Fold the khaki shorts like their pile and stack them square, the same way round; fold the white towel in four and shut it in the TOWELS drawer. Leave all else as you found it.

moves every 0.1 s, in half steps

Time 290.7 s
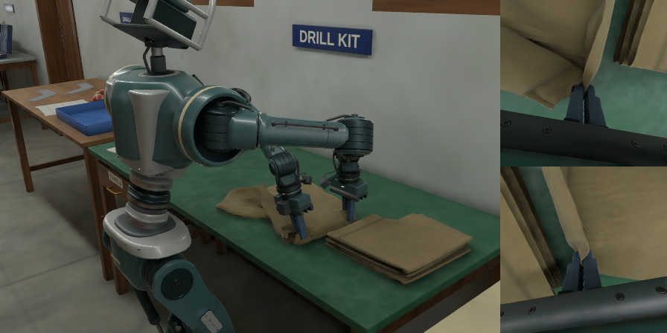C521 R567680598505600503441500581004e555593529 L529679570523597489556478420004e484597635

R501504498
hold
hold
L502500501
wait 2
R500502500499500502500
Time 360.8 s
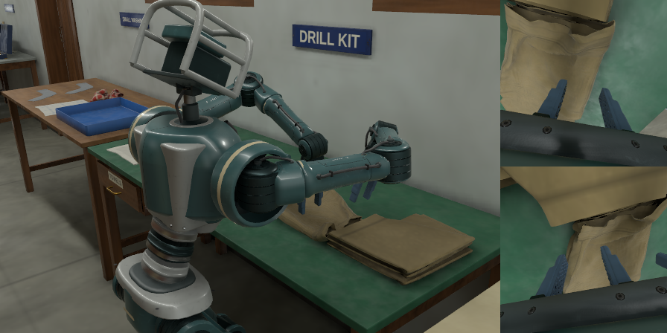C521 R574662596475596512421487441050e573604516 L535663585500595530418517446049e495583623

R499510508 L496504448504500502500
L498502473
L499502493
hold
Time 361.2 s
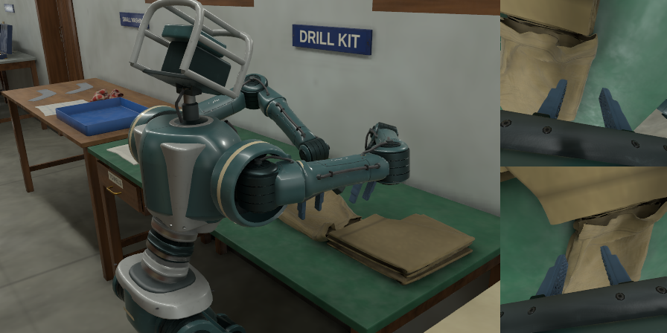C521 R574663597474596512422486439050e573605517 L535663578499595531418517446049e498583618

hold
hold
hold
R501510498500498500497 L508508492498500499500
R501522494497498501494 L515520485496500498495
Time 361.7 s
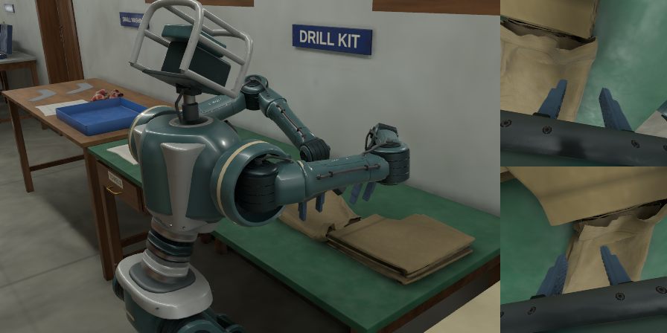C521 R574664597474596512422486439045e573605517 L536665577499595530418517446049e499584617

R502536490494500499500 L525534476494500498500
R502546490492498499500 L530544471493500495500
R501552492494498499500 L523552477495500496500
R500554496 L513554486497500497500
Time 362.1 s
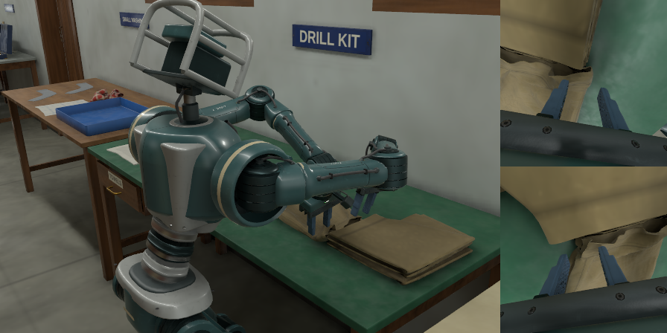C521 R574673595474596507423484439044e572609518 L541673572501596527418517445044e502591613

R499546497 L507548494
R499534497 L503534499498500499500
R500518500 L500518500e502502496
R500506500 L500506500e502498494
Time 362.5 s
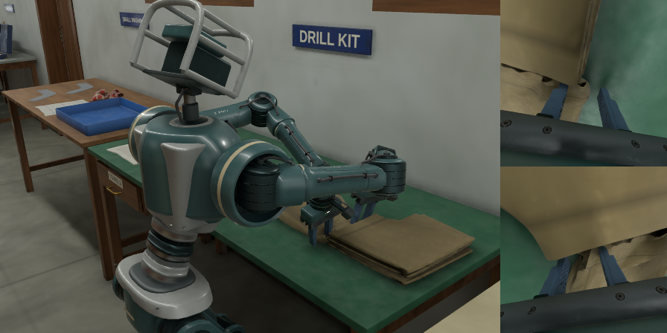C521 R574680595474596507423484439044e572613519 L542681571502596526418517445044e504595612

hold
hold
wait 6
L500502500
R499504502 L499504502
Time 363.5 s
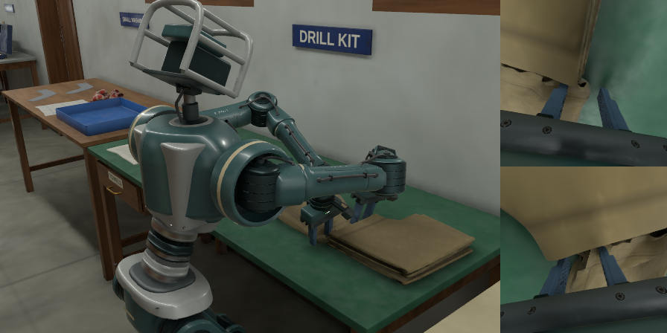C521 R574680594474596507423483439044e572613519 L542681571502596526418517445044e504595612

R497506501 L499506502
L501508503
L501508503
R500504500500500500494 L501506503500500500494
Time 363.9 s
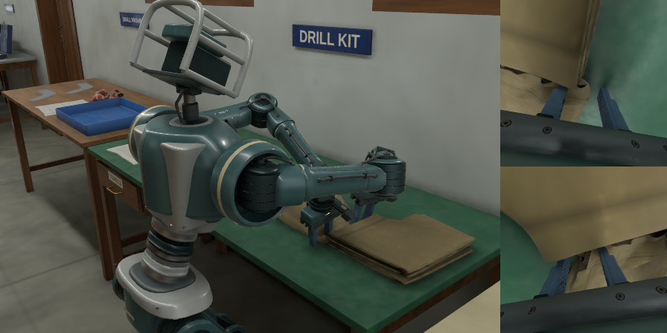C521 R574681594474596507423483439044e572614519 L542682572502596526418517445044e504596612

R498506499
R498506499500500500490 L505504504500500500493
R498504499
R496506498500500500494 L505504504501500498494
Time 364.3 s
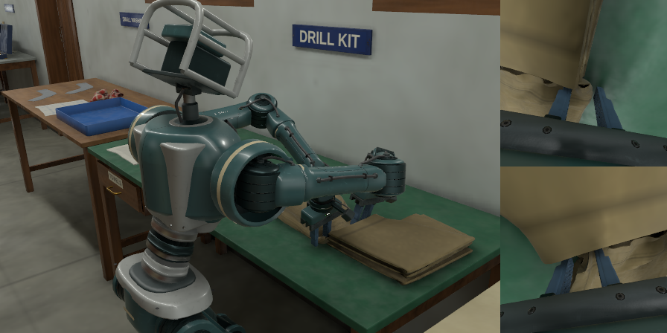C521 R573682594474596507423483439033e572614519 L542683572502597526418516445033e504597612

L505504504
R496504498500500500494 L505504504500500500492
R496506498 L505504504
R496506498500500500492 L504504502500500500494
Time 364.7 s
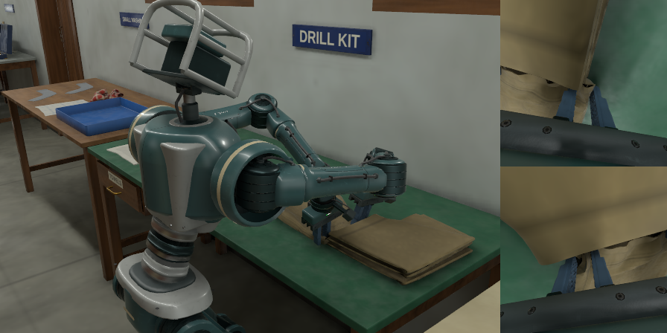C521 R573682594474596507423483439022e572614518 L543683573502596526418517445020e504597612

R496506498 L504504502
R497506497500500500494 L502504501500500500495
R497506497 L504504502
R496508498500500500495 L504506502499500502495
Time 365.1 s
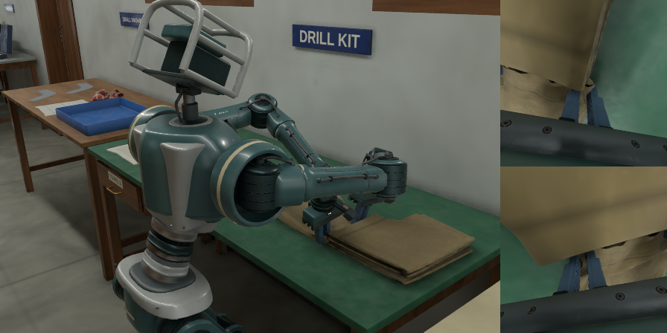C521 R572682593474596507423483439012e572614517 L543683573503596527419518444012e504597612

R497506497 L503506503
R497508497 L502506501
R497508497 L504506502
L503506503
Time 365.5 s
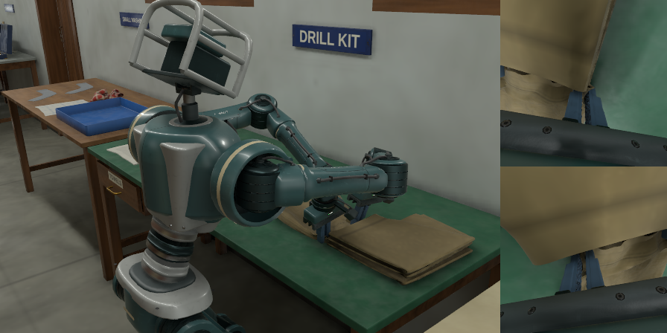C521 R571682593474596507423483439008e572614517 L544683574502596527419517444007e504597612

R499508497 L503506503
hold
R499508497 L502504501
L502506501
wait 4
R497500501496500498500 L501496503498502499500
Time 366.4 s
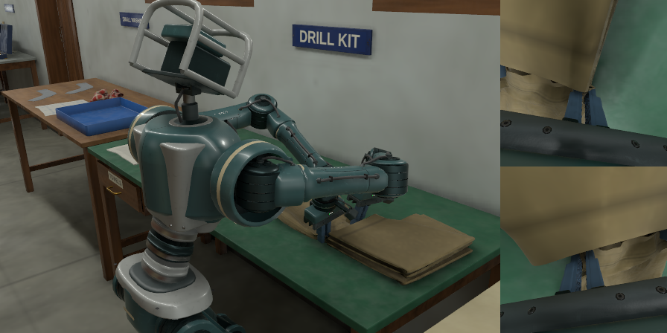C521 R571681593474596507423484438008e572614517 L544683574502596526419517444007e504597612

R497490503493502497500 L499486506497502497500
R494478508492502494500 L496472509493500495500
R493464512490500493500 L493460510492500494500
R492458514490500493500 L493456512490502493500
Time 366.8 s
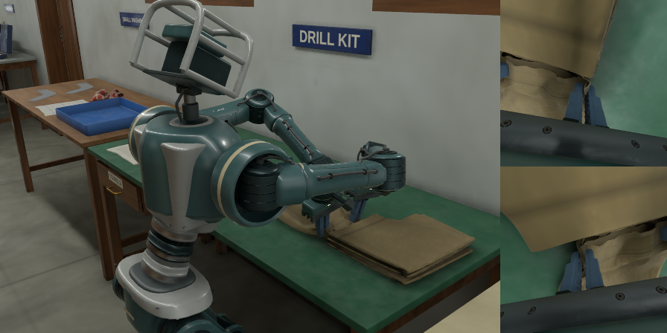C521 R570678594477597502422483440007e571610520 L544678575505597523419517444006e501593618

R492460514490500493500 L492458514490500493500
R493466510492500494500 L491466511492500494500
R494474508493500495500 L494476508495500496500
hold
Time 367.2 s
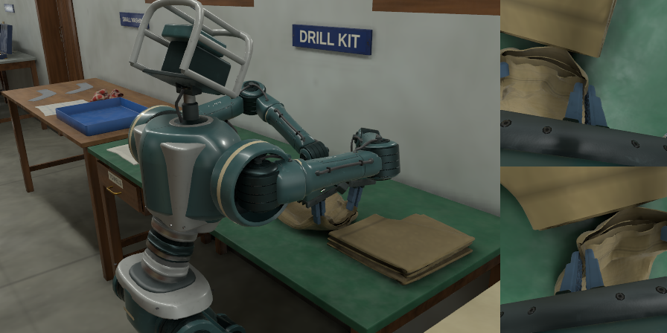C521 R568670596482598495421482442007e569605525 L542670578510598516419518444006e496589625

L500498500
hold
R500500500
R500498500 L499498502498500499500
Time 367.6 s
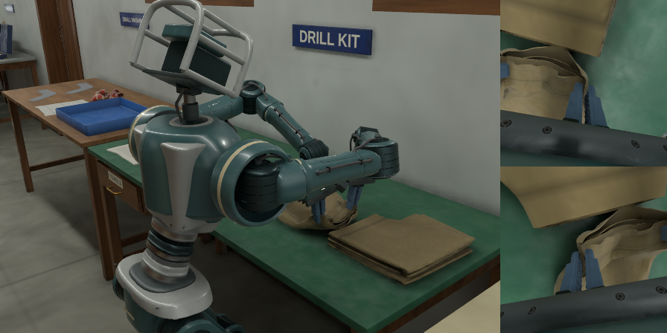C521 R568669597482598494421482441007e569605526 L542669578510598516419518443006e496589625

R498488504497500497500 L498490504497500497500
R496478509495500491500 L494480508494500493500e481482520
R492466514493500486500 L490466513490500487500
R490456518489500485500 L488458517487498484500
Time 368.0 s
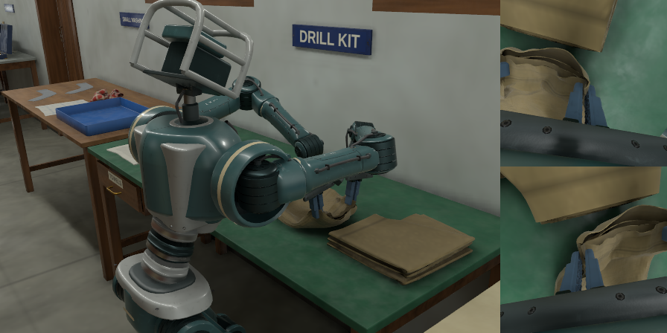C521 R567665598488599491420485442007e567602529 L541665579515598512420519443006e492586629

R489452521488500482500 L487456521486498481500
R487458525488498482500 L485460524488500482500
R484462528488498482500 L486462529488498482500
R481464529489498480500 L483464530488498482500
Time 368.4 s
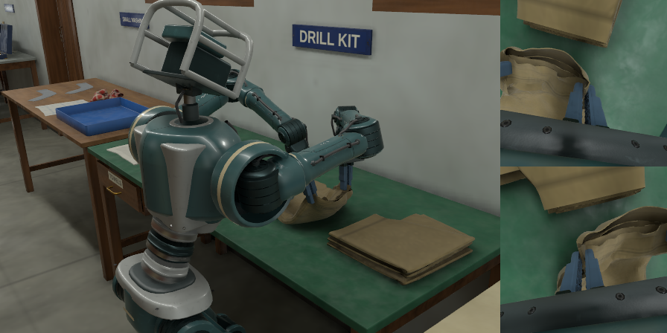C521 R564655603501598482419490443007e561596538 L537656584529596503424525440006e480582641

R485470524492498483500 L485472526491500485500
R490478518494500489500 L488480519493500491500
R496488509498500495500 L494490508
L499496502
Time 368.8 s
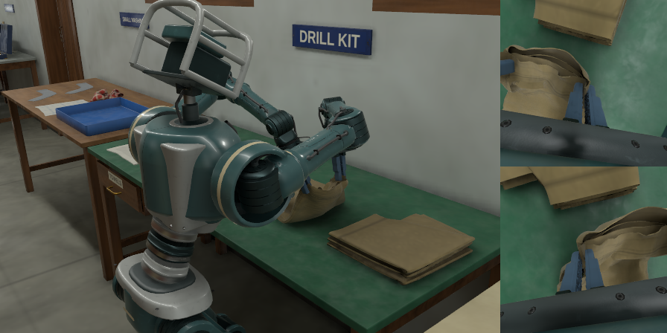C521 R562650608510597478418495443007e555593545 L535651589537593498427528438006e471582647

L501500498501500498500
hold
hold
hold
hold
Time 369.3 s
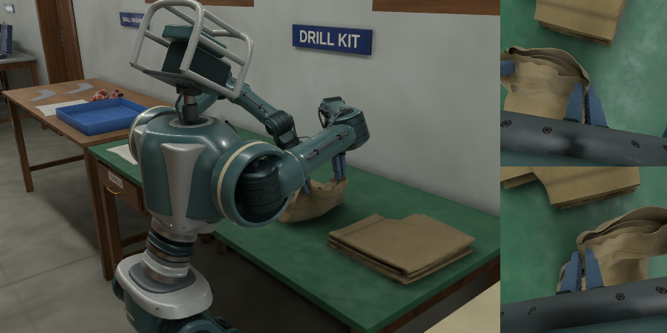C521 R562650608510597478418495442007e555593545 L535651588538593498427528438006e471582647

B500502500
B500506500
B500510500
B500514500
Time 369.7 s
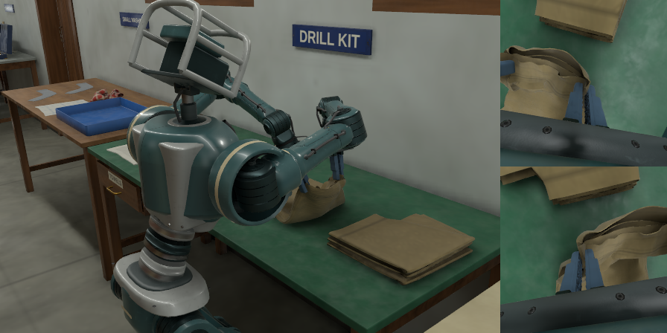C521 R560650610510597478418495442007e553593546 L533651591538593498427528438006e470582649

B500518500
B500522500
B500525500
B500528500
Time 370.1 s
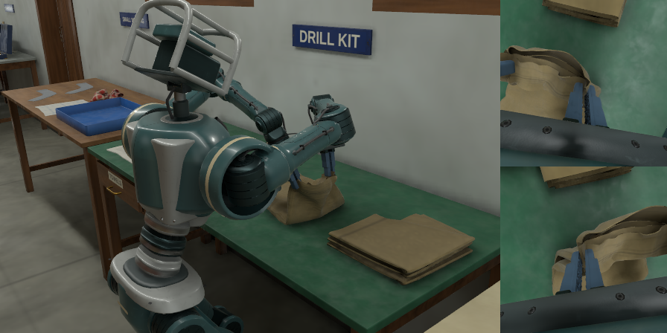C521 R554650618510597478418495442007e548593554 L527651599538593498427528438006e464582656

B500530500
B500533500
B500535500
B500536500
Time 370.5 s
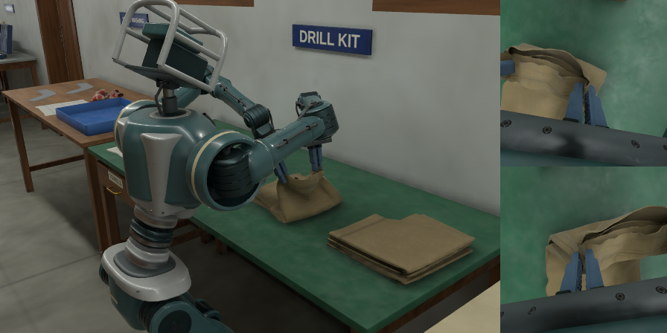C521 R546650630510597478418495442007e540593565 L518651611538593498427528438006e456582668

B500537500
B500538499
B500538499
B500538500
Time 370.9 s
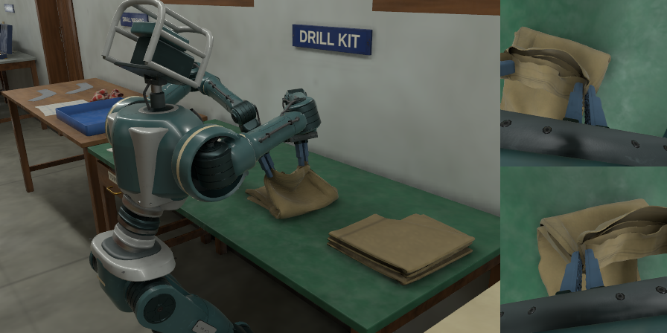C521 R536650643510597478418495442007e530593578 L509651624538593498427528438006e447582681

B500537500
B500536500
B500534500
B500532500
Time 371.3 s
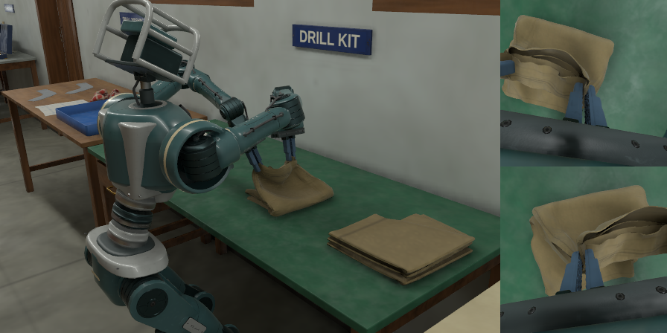C521 R527650656510597478418495442007e520593591 L500651637538593498427528438006e437582694

B500529500
B500526500
B500523500
B500520500
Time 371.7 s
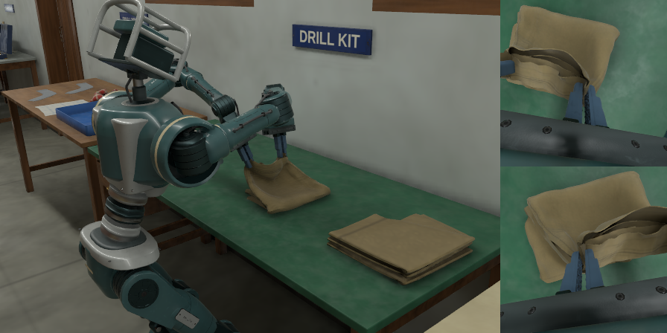C521 R520650665510597478418495442007e514593601 L493651646538593498427528438006e430582703

B500516500
B500512500
R501500498 B500508500
B500504500
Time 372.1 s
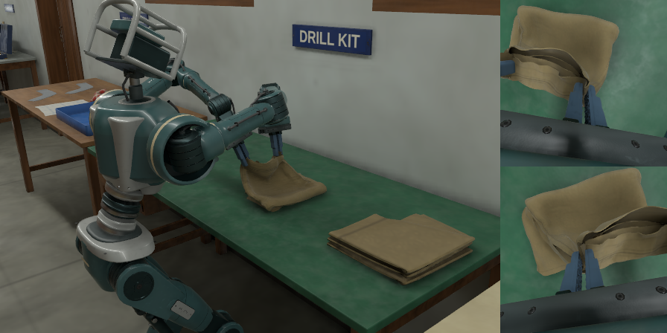C521 R517651668510597478418495442007e510593605 L490651649538593498427528438006e427582708

hold
hold
hold
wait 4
R501500498 L501500498 B500501500
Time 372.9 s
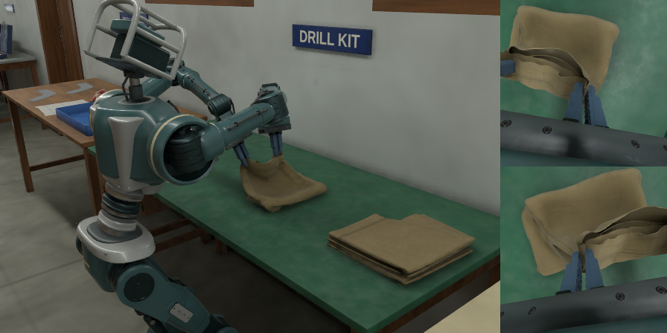C521 R517651668510597478418495442007e510593605 L490651649538593498427528438006e427582708

R502500496 L502500494 B500503500
R505500493 L505500493 B500504500
R506500492 L505500493 B500505500
R508500491 L507500490 B500506500
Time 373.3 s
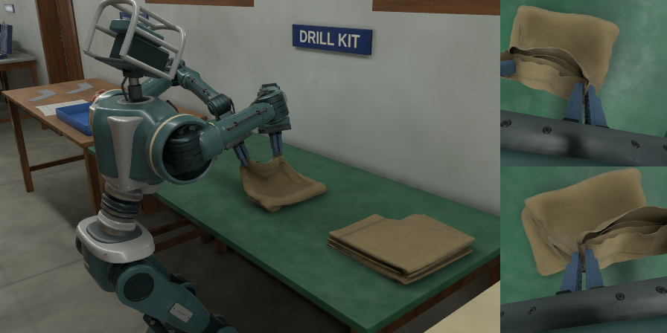C521 R517651668510597478418495442007e511593605 L490651649538593498427528438006e427582708

R508498491 L507500488 B500507500
R509498489 L509500489 B500508500
R511500485 L511500485 B500509500
R512500483 L512500483 B500510500
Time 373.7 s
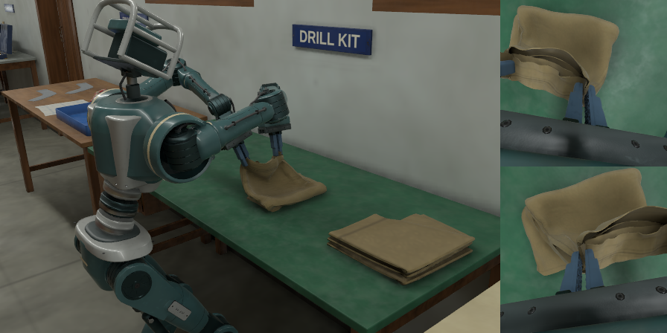C521 R517650668510597478418495442007e511592606 L490651650538593498427528438006e428582709

R512500481 L512500481 B500511500
R515500480 L512498481 B500512500
R515500480 L513498479 B500513500
R516498478 L516500478 B500513500
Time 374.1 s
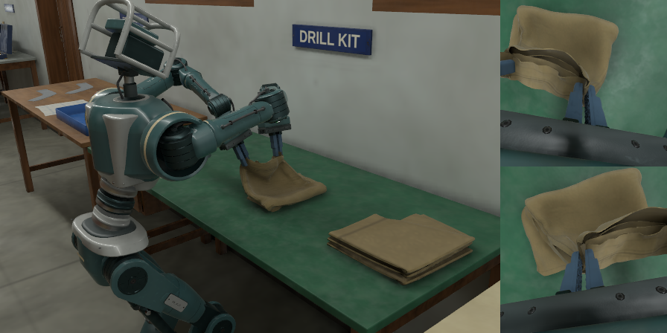C521 R517651668510597478418495442007e511592606 L490651649537593498427528438006e429582710

R516498477 L516500477 B500514500
R519500476 L517500475 B500515500
R517500475 L518500473 B500516500
R517500475 L518500473 B500516500
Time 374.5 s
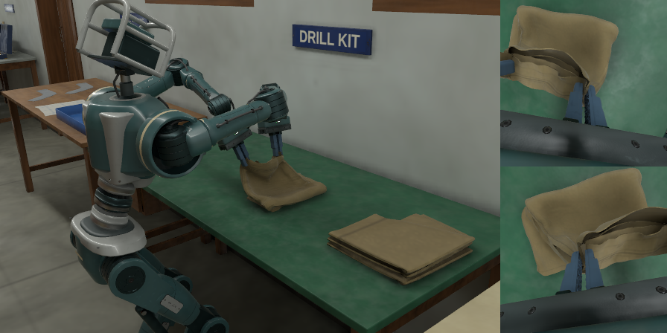C521 R517651668510597478418495442007e510591606 L490651649537593498427528438006e431583711

R520500474 L518500473e521496476 B500516500
R520500474 L518500473e520494474 B500516500
R518498473 L518500473 B500517500
R521500472 L520500474 B500517500
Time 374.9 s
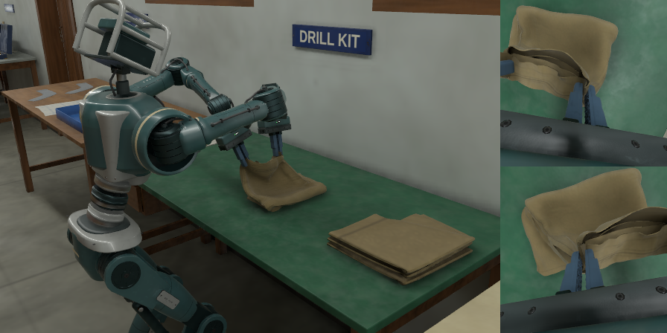C521 R517651668510597478418495442007e509591606 L490651649538593498427528438006e431582711

R520500474 L520498474 B500517500
R520500474 L519500471 B500517500
R520500474 L519500471 B500516500
R518500473 L518498473 B500516500
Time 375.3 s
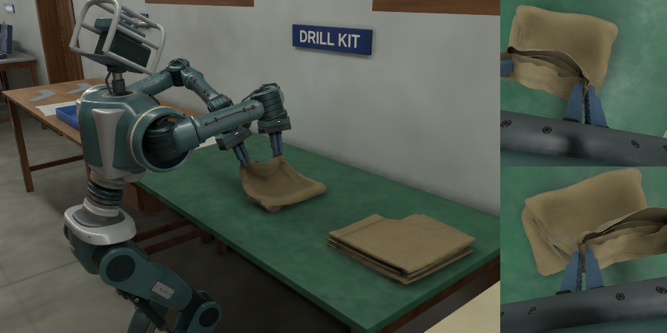C521 R517651668510597478418495442007e507590606 L490651649537593498427528438006e431583711

R518500473 L518498473 B500516500
R519498476 L517500475 B500516500
R516498477 L517500475 B500515500
R516500477 L516500477 B500515500
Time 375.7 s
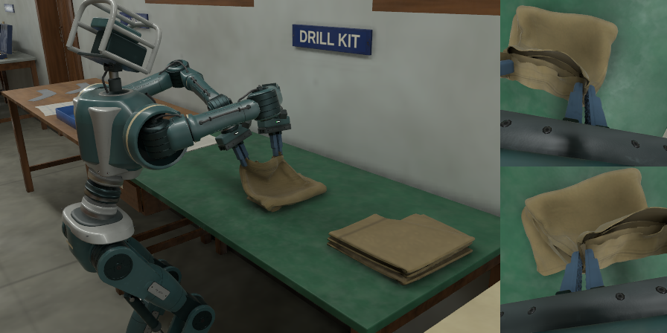C521 R517651668510597478418495442007e505590606 L490651649538593498427528438006e431585711

R516500477 L515500476 B500514500
R516498478 L514500478 B500513500
R515498480 L515500480e509498478 B500512500
R514500482 L512500481 B500512500
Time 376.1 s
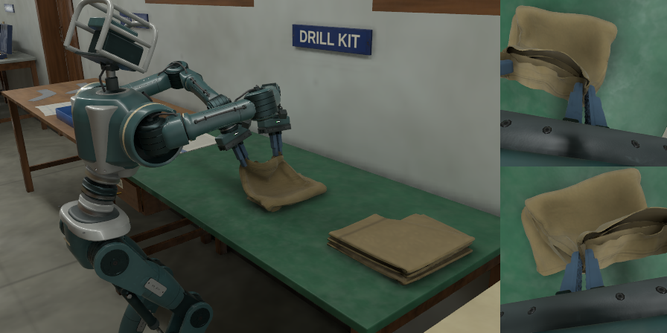C521 R517650668510597478418495442007e503590606 L490651649538593498427528438006e430585711

R512500483 L512500483 B500511500
R511500485 L512500483 B500510500
R510500487 L511500485 B500509500
R510500487 L507500488 B500508500
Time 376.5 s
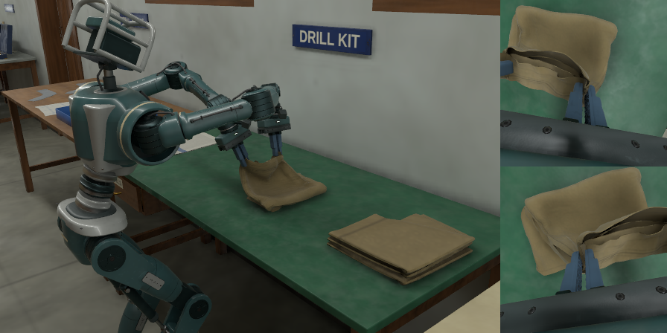C521 R517651669510597478418495442007e501590607 L490651649538593498427529438006e429586710

R507500488 L507498490 B500506500
R506500492 L507498490 B500505500
R505500493 L504500491 B500504500
R504498495 L502500496 B500503500
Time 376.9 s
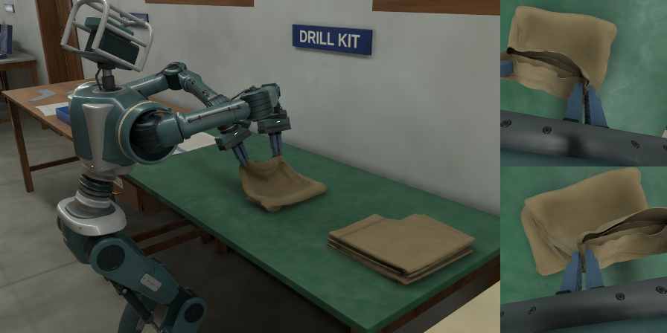C521 R517651668510597478418495442007e500590607 L490651649538593498427529438006e429586710

L503500499
hold
hold
hold
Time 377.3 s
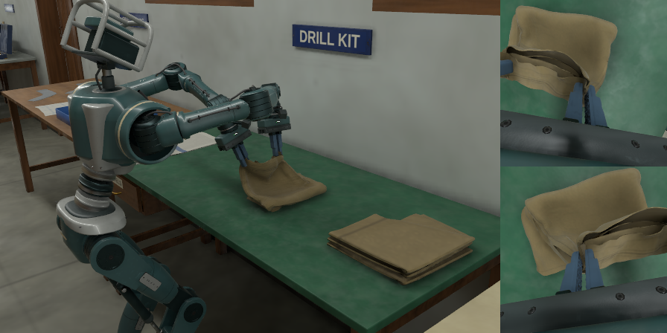C521 R517650668510597478418495442007e500590607 L490651649538593498427529438006e429587710

hold
R498502504497500497500 L498502504497500497500
R497504507492500492500 L497504507492500494500
R495508513485500489500 L494508515485500489500
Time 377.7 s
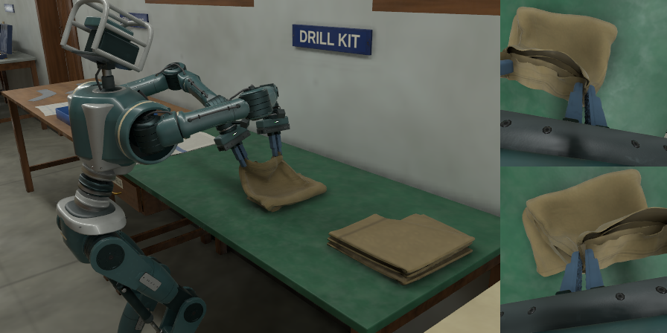C521 R517651669513596474418496443007e499590609 L490652650541591494428528437006e428587713

R490510518482500486500 L493508517482500486500
R490510519480498485500 L492510518482500486500
R493510517480498485500 L492510518482498486500
R491510516480500485500 L492510518480498485500
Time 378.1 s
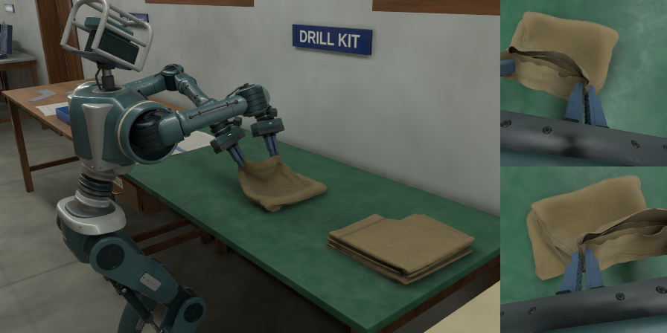C521 R515654673524589460418496443007e496591620 L488654654551584482431527433006e424590724

R490510518480500485500 L492508518479500487500
R491508520483500484500 L492508518482500486500
R492510518483498484500 L492510518482500486500
R490514518480498485500 L490514518480500485500
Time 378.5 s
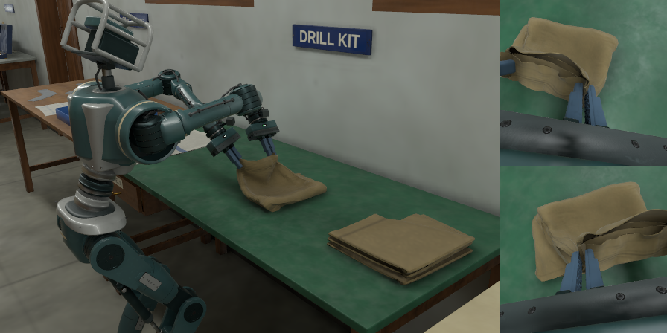C521 R513655677532580450418498443007e491593632 L486656658558576472434525429006e418596735

R489520521480498485500 L491518522480500485500
R488522523481498483500 L491522522480498485500
R491522522483498484500 L491522522480498485500
R491522522483498484500 L491522522480500485500
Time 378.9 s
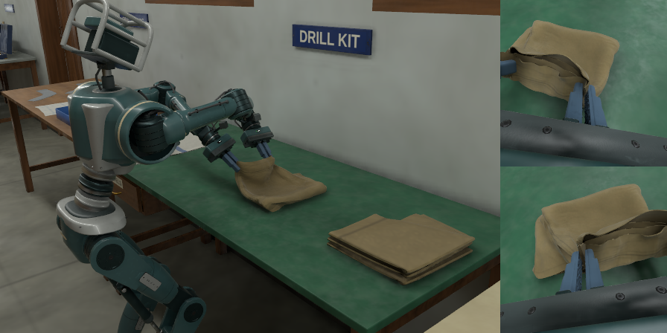C521 R511660681542568440418499442007e484599644 L484661662567564462437521425006e409609744

R489520521483498484500 L491520522482500486500
R490518518486498487500 L492518518486498487500
R495512513489498491500 L495512513489498491500
R498506506 L498506506e486514507
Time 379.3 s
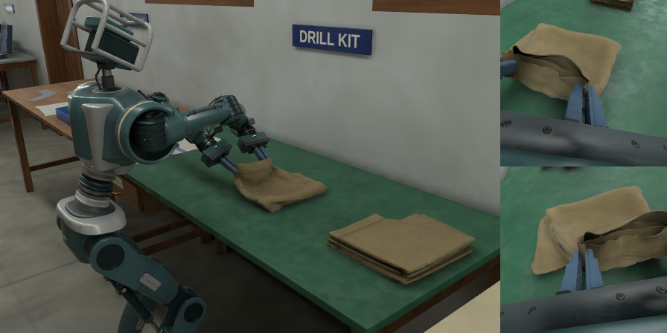C521 R509664685549556433419500442007e476606652 L482665666572553456439518423006e400621750

hold
R500500500
hold
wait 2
R498508506 L498508506
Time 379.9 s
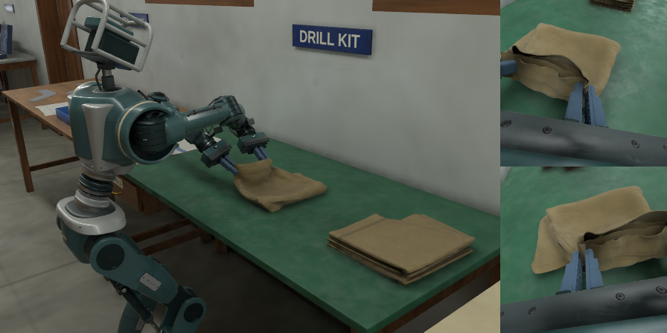C521 R509664685549556433419500441007e476606653 L482665666572553456439518423006e400621750

R495518511 L495518511500502500500
R491530516 L494528519499504502500
R490536519 L492534523501504503500
R490532518 L492530518501502503500
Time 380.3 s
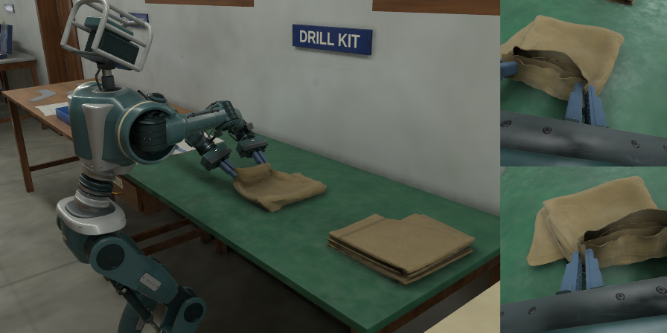C521 R507670688548556433419500442007e471612656 L481670670571554454437518424006e398622751

R494522515 L495522513501502503500
R497512507 L497512507
hold
hold
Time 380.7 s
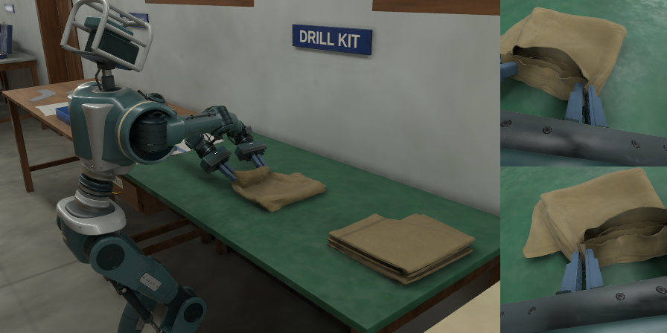C521 R506673690549556433419500441007e468615658 L480673672570555454437517425006e396622752

hold
R498504504502500501500 L497506501
R498510506503500503500 L497510501
R496512505503500503500 L497512503501500503500
R496510505503500503500 L498510504
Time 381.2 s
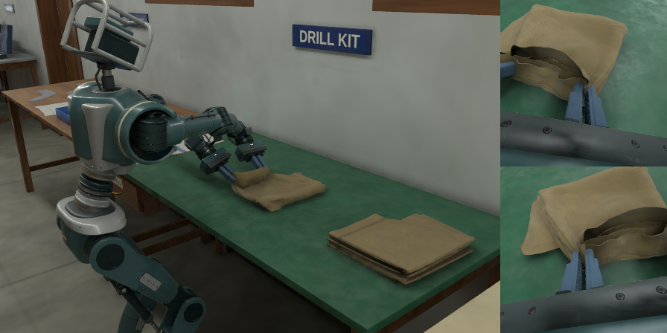C521 R506674691548557434419500441007e467616658 L479675672570555454437517425006e396623752

R497506503 L499506502
R499502502502500501500
hold
hold
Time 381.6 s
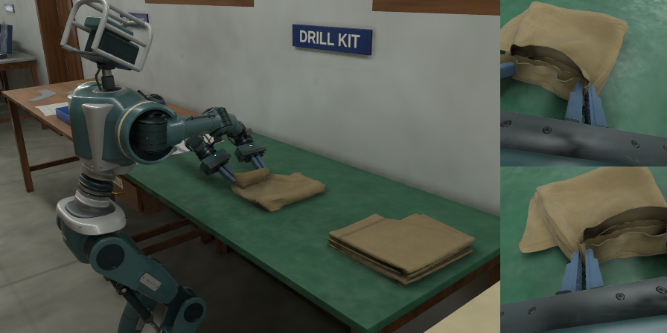C521 R506676691547559434419500441007e467617658 L479676672569556454436517425006e396623752

R500500500500500500504 L500500500500500500505
hold
hold
R500500500500500500497
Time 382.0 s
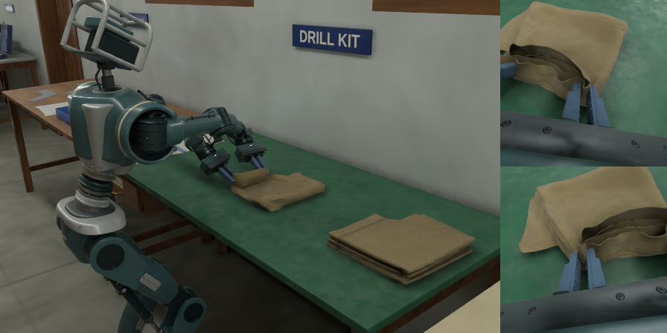C521 R506676691547559434419499441012e467617658 L479676672569556454436517425011e396623752

hold
hold
R500500500500500500511 L500500500500500500509
hold
